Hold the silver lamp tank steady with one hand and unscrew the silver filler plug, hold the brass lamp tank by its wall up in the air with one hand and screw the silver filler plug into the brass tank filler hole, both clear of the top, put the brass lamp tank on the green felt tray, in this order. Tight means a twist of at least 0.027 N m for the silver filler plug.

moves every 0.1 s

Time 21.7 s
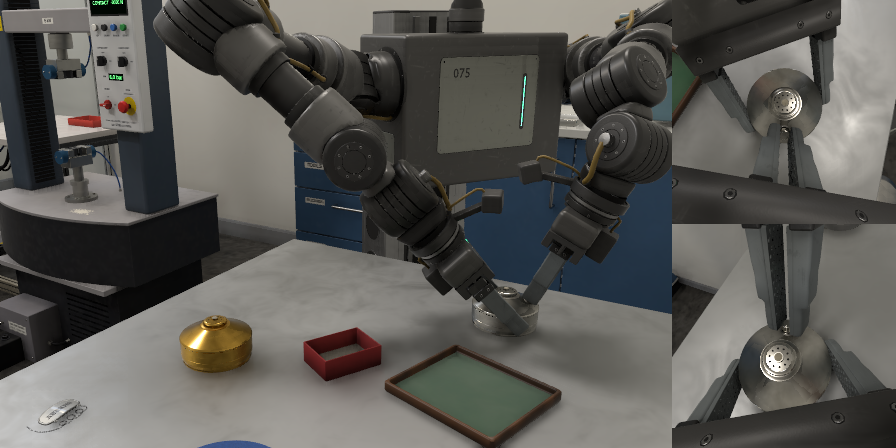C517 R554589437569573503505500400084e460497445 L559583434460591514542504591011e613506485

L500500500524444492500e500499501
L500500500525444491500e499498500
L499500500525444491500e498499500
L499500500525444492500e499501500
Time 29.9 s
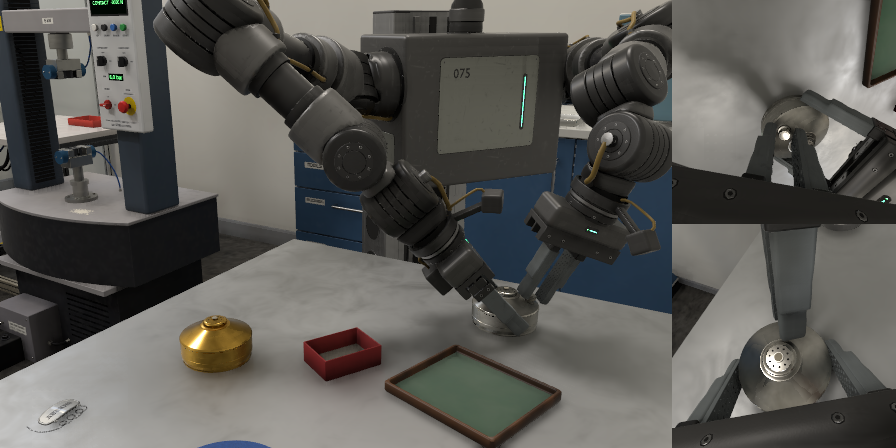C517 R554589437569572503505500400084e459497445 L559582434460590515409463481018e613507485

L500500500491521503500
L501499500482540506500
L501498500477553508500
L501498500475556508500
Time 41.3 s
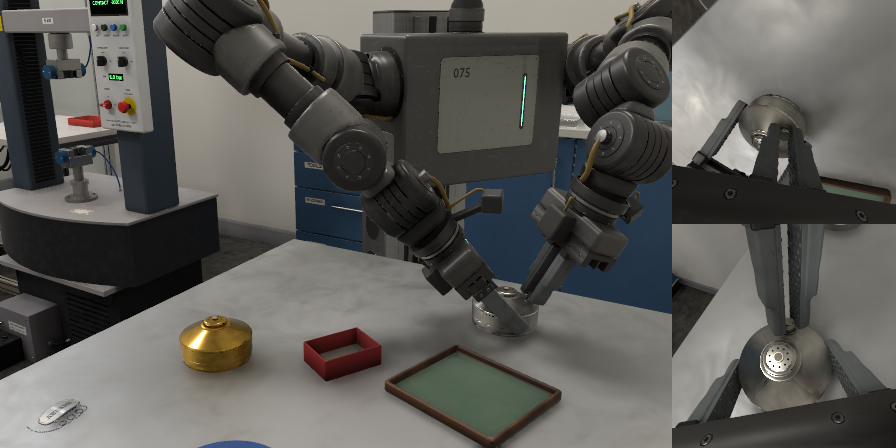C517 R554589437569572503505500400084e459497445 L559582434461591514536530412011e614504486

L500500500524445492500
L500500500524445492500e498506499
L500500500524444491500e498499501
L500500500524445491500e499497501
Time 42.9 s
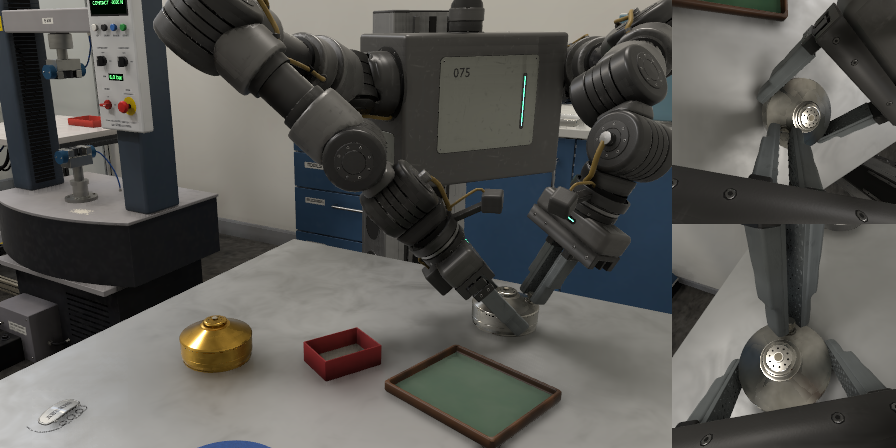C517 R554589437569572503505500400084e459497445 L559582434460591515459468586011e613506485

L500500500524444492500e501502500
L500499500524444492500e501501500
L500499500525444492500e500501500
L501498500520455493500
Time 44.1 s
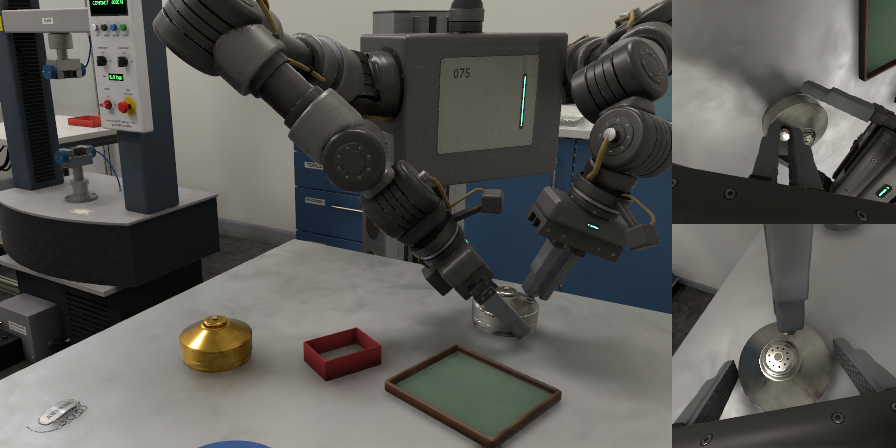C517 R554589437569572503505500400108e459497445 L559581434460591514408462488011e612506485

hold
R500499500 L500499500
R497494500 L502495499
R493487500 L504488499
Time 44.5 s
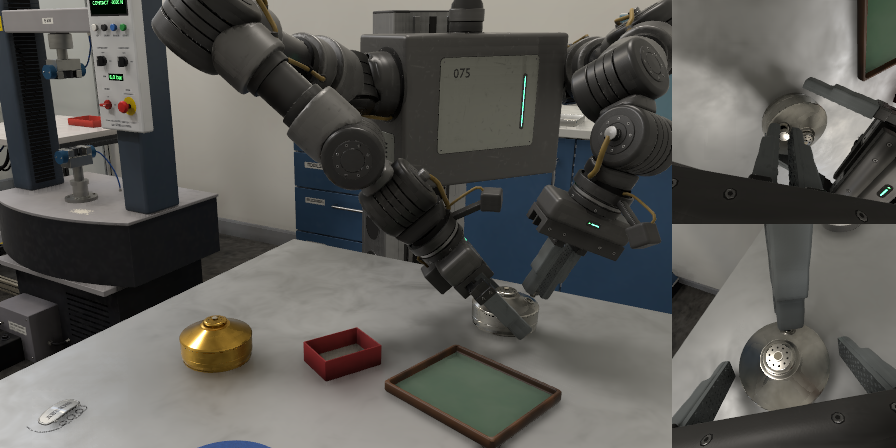C517 R553588437569572503505500400110e459497445 L560580433460591514408462488011e612506485

R487475500 L507478499
R481466500 L508470501
R477460498500499500500 L506465503
R474460497499497501500 L502465505
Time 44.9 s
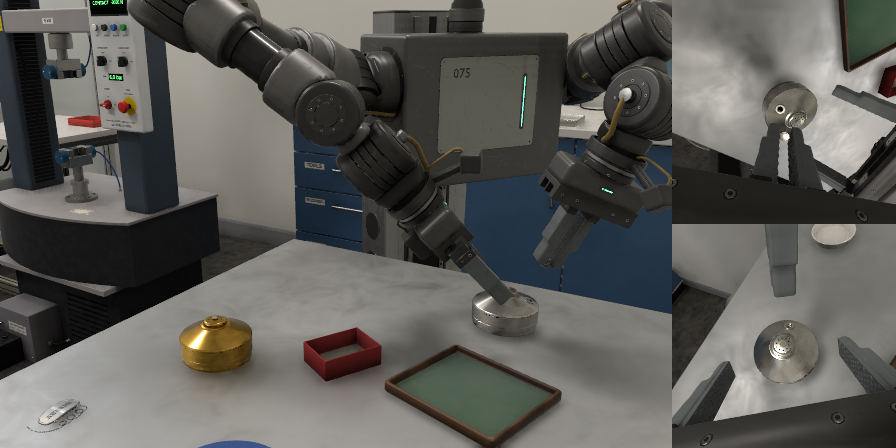C517 R545575436569572504505500400110e450491453 L562568434460591514408462488011e614499487

R468468494499493502500 L500472506e504479506
R462479490499489504500 L499481505e504486504
R455492486498485505500 L499490503e503493502
R450499484498482505500 Le501497501
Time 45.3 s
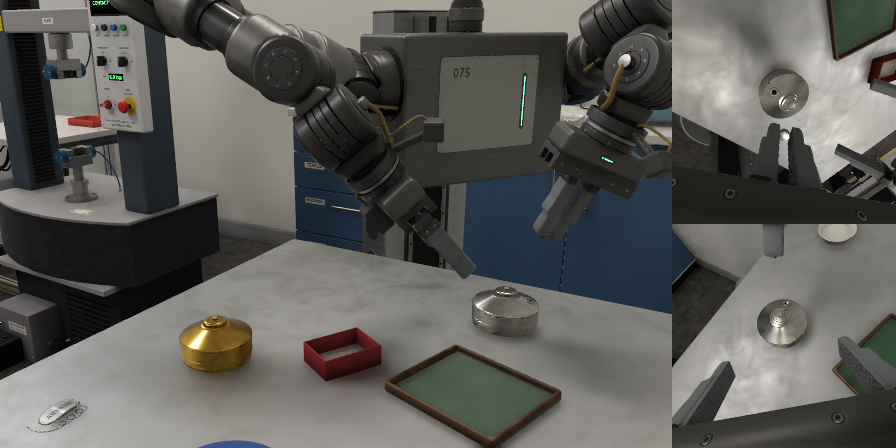C517 R530568432564576512521498402110e441487462 L562562435460591514408462488011e615493488

R446504483498480505500
R444504482498479504500
R444504483498479504500
R445503483499480504500
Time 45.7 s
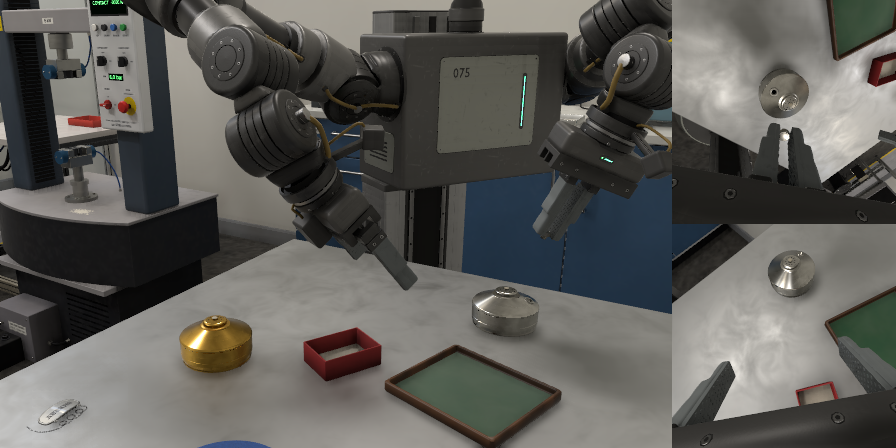C517 R508569426555579526547497412110e442483464 L562562435460591514408462488011e615492489

R446503483499480503500
R445504482500479503500
R444504482500479502500
R445504482500479502500
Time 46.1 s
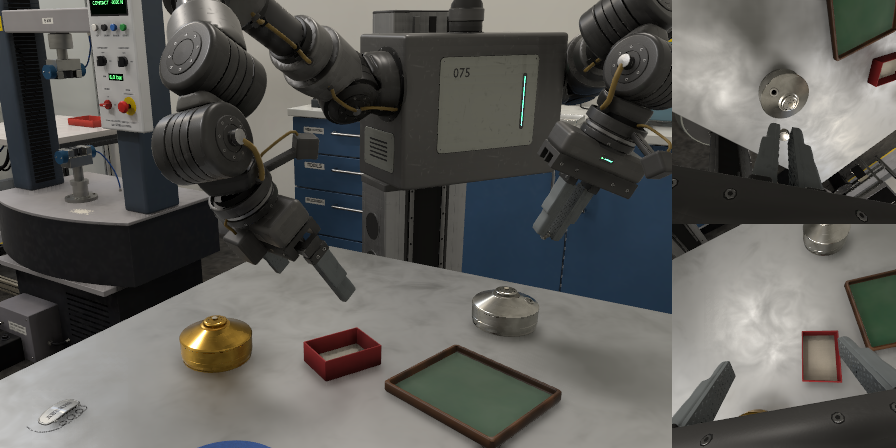C517 R487570419544580540568498427110e452479458 L562562435460591514408462488011e615492489

R444503483501479501500
R445503483502479501500
R449503483502480500500 L501500500
R454503485502482500500
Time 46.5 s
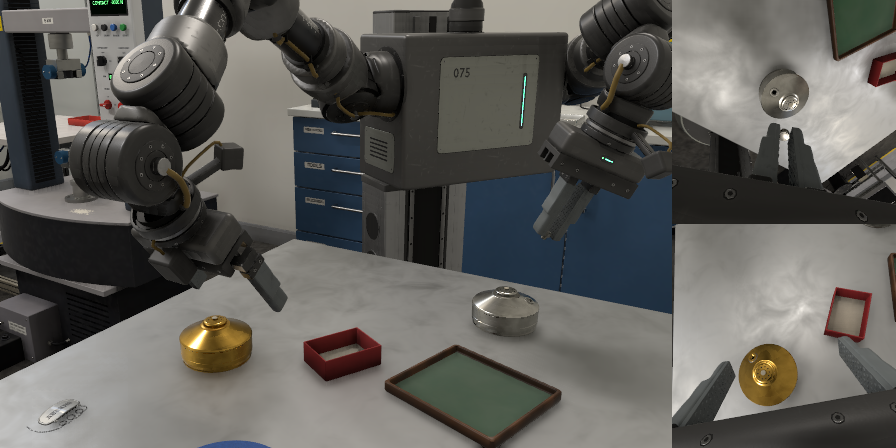C517 R467571413532579552585499448110e465483448 L562562435460591514408462488011e615492489

R465502489501486500500
R476501493501491500500
R488500497
R495500499500498501500
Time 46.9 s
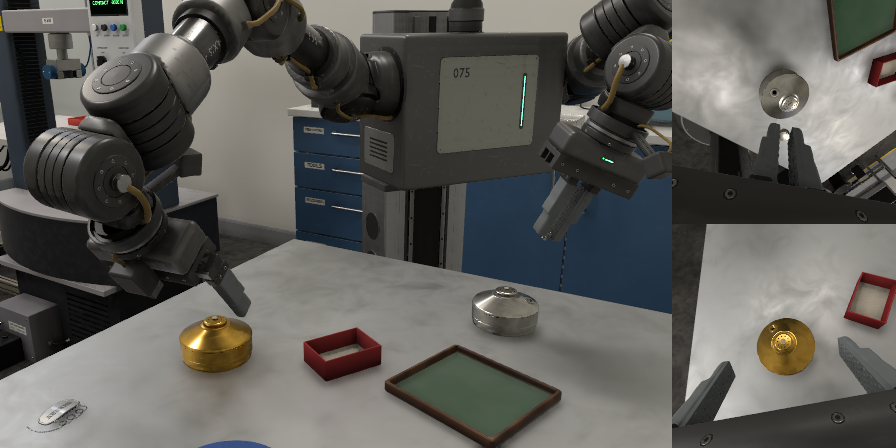C517 R458571411527578556590500457110e469491443 L562562435460591514408462488011e615492489

R500500500
R500500500
R500500501
R500502502
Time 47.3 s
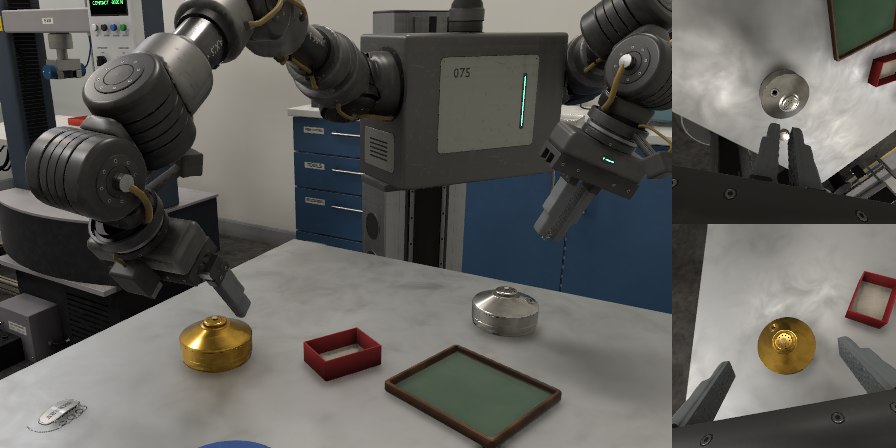C517 R458572411526579556591500458110e469491443 L562562435460591514408462488011e615492489

R501507504
R503514506
R504522509
R506526512
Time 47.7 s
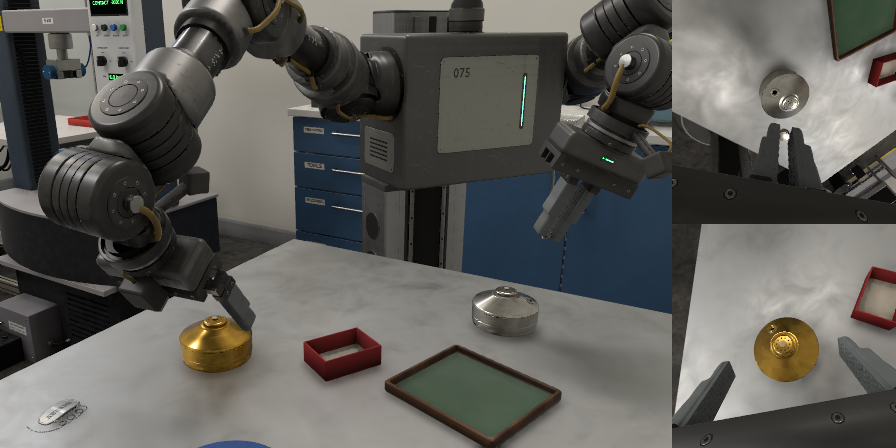C517 R459578413526579556591500458110e468491443 L562562435460591514408462488011e615492489

R506527513
R506524512
R505520510
R504515508
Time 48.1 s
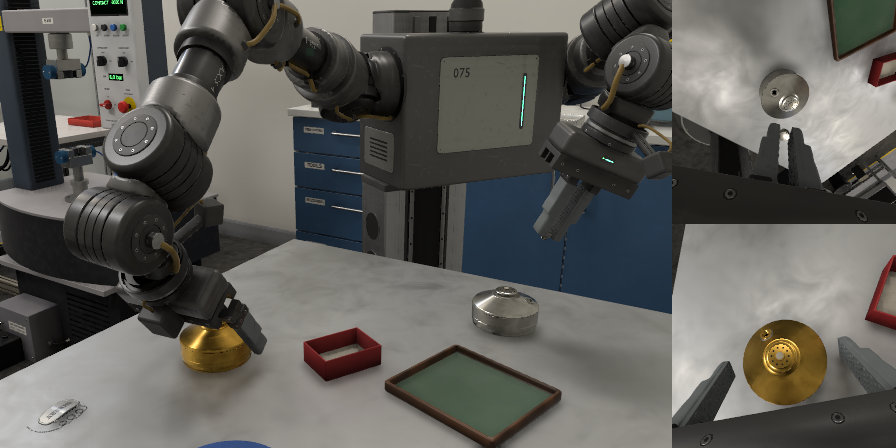C517 R461587418526579556591500458110e467493442 L562562435460591514408462488011e615492489

R502509506
R501505504
hold
hold
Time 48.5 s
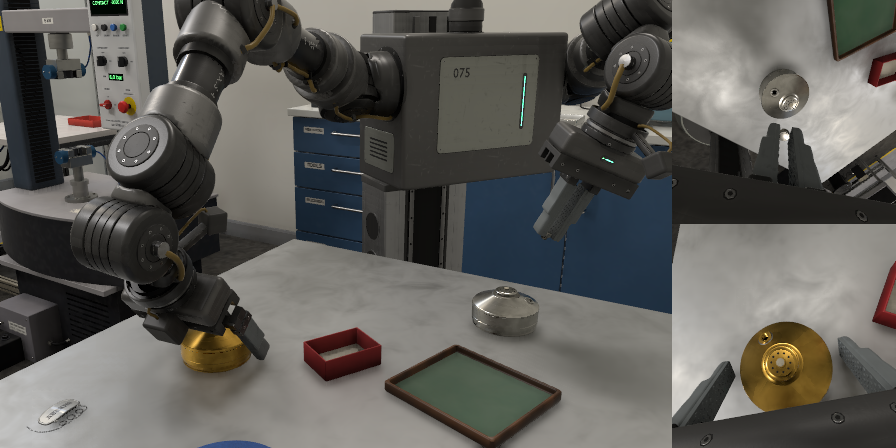C517 R462589419526579556591500458110e466494443 L562562435460591514408462488011e615492489

hold
R501500500500500500460
R501500500500500500460
R500500500500500500460
hold
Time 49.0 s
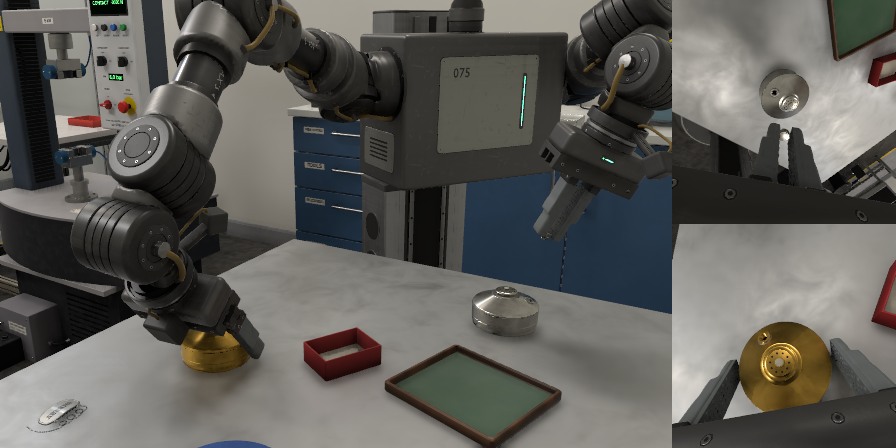C517 R462589419526579556591500458087e466494443 L562562435460591514408462488011e615492489

R500499500500500500460
R500499500500500500490
R500499500500500500490
R500494501500500500490
R501488501
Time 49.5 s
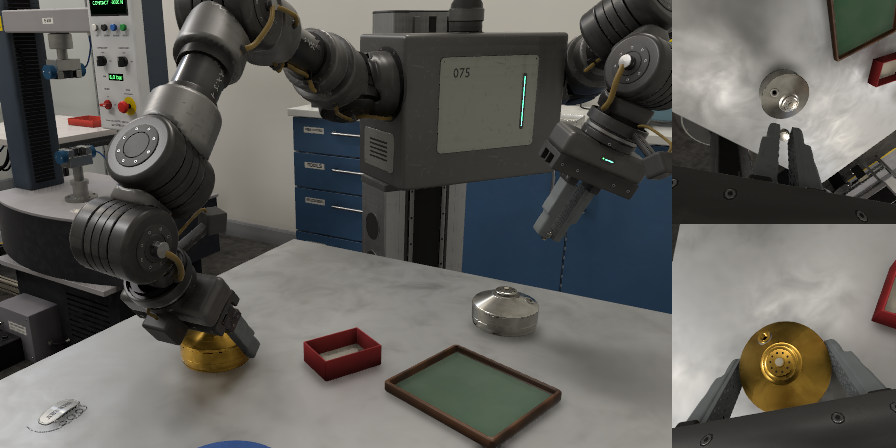C517 R461589419526579556591500458084e466494443 L562562435460591514408462488011e615492489

R505479501500502500500 L499499501
R510474501500504500500 L499498500498501500500
R522473502499509501500 L497496499496502500500
R535477504498514502500 L496494498494504501500
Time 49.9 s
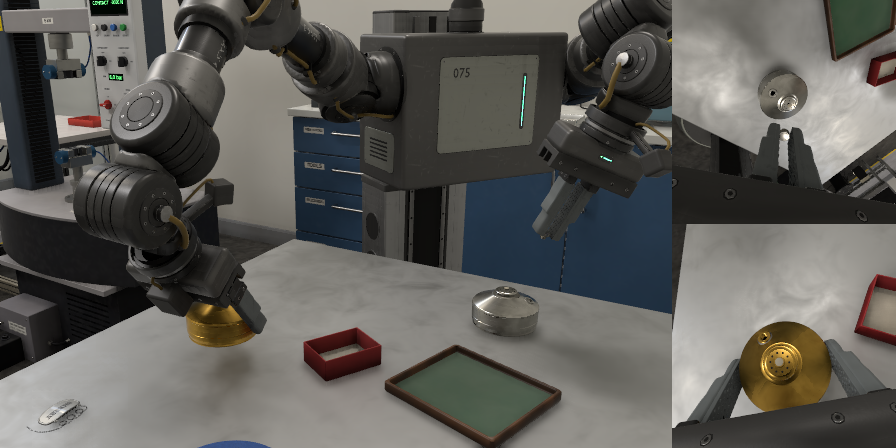C517 R465580419529579554588500453084e466486446 L561561435461591513408462490011e615492489

R548483506497519503500 L494492497492505501500
R556488506497522503500 L493491497490506501500
R561490506497525502500 L492490497489506500500
R561491505498526501500 L492490496489507500500
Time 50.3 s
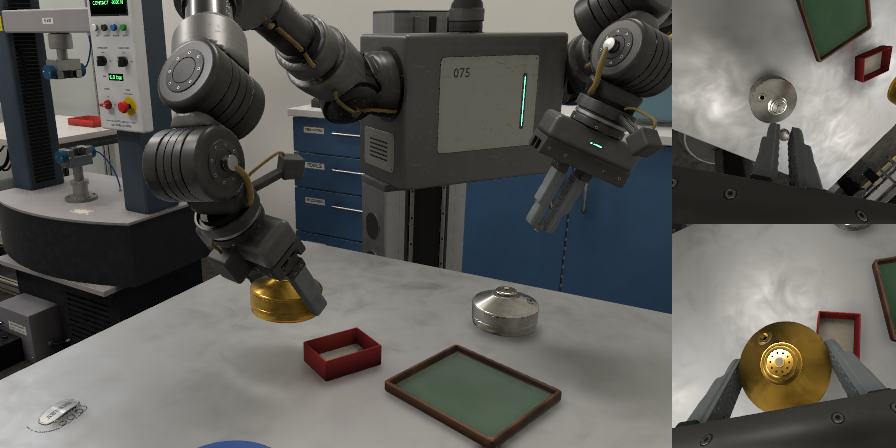C517 R486575421539583541571502430084e457479455 L559558434460592505408460502011e618489490

R561491505498526500500 L492490496490507500500
R561491505499525499500e476507513 L492490496490507500500
R561490505499525498500e484507508 L492490496490506500500
R562490505500525497500 L493490496489506500500
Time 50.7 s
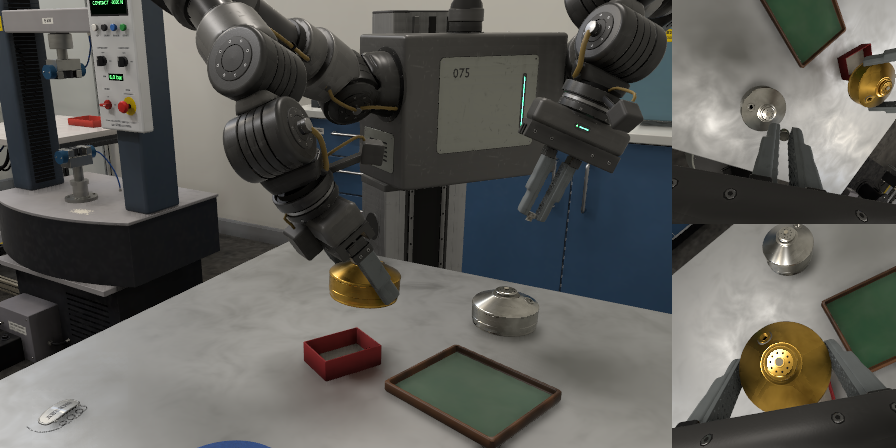C517 R509572423550583524543500410084e448481460 L555554432461592496409462516011e618486491

R563490505500526496500 L493490496489507499500
R560491505501526496500 L492491497490507499500
R553491505501523495500 L491494496491506499500
R544492504501518495500 L491499496493505499500
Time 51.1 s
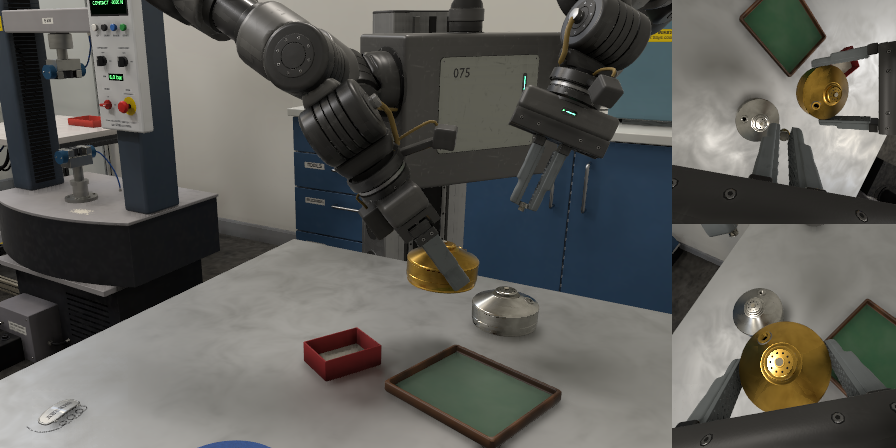C517 R532568424558581506511500401084e448482459 L552551431461591487411466529011e619483492

R531494503501513496500 L491506496495503499500
R519497501501507498500 L492512496497502499500
R508499500500503499500 L494513497
R503500500 L496509498499500500500
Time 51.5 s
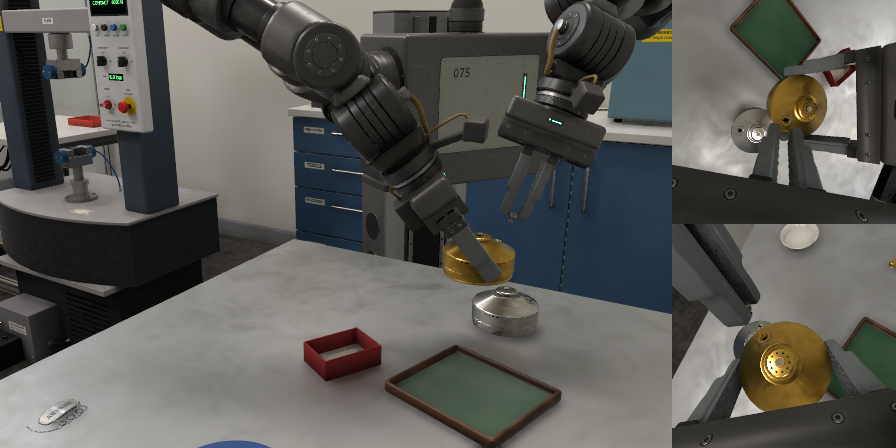C517 R541567425562579500499500400084e451482457 L549554429461591484411468534011e616485491

L498504499
hold
hold
R501500500
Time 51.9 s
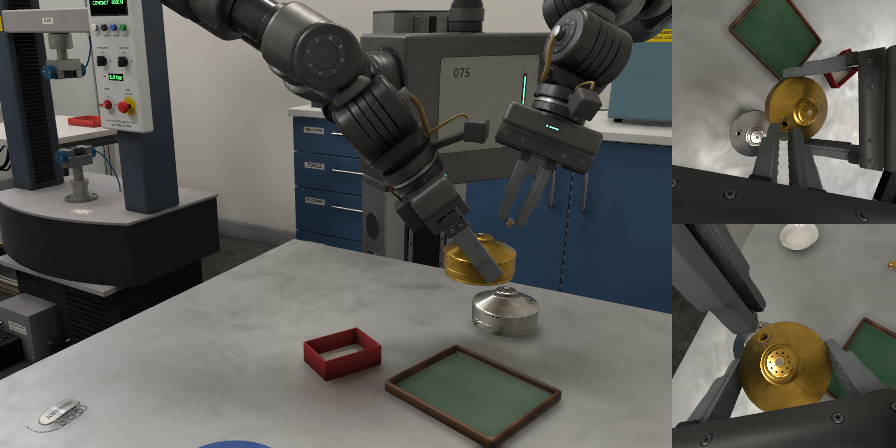C517 R541567425562579499499500400084e451482457 L549556429461591483411468534011e616486491

hold
R500499500 L499501501
L499502501
L497504501
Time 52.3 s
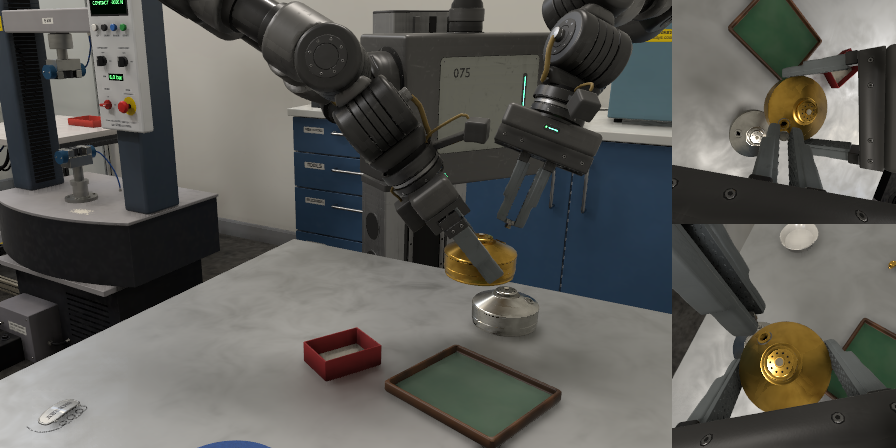C517 R542567425562579499499500400084e451482457 L548556429461591483411468534011e616486491

L497506500
R500500500 L496508499
L497508499
L497506500
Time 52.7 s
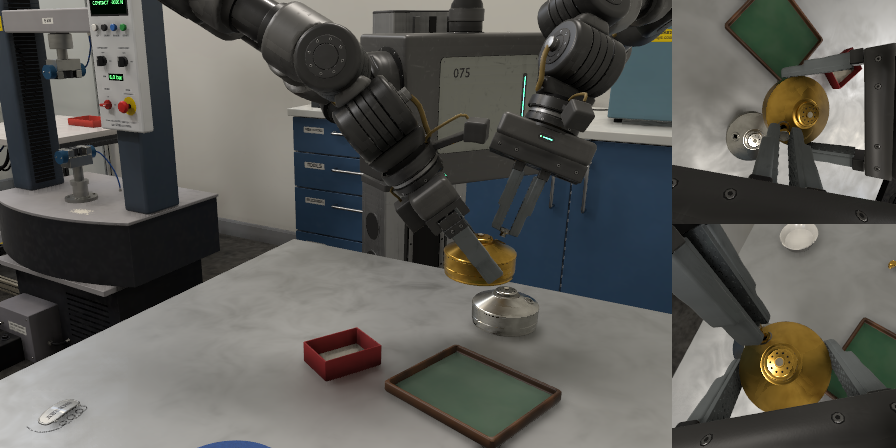C517 R541567425562579499499500400084e451482457 L547559429461591483411468534011e615488490

L498504500
hold
hold
hold
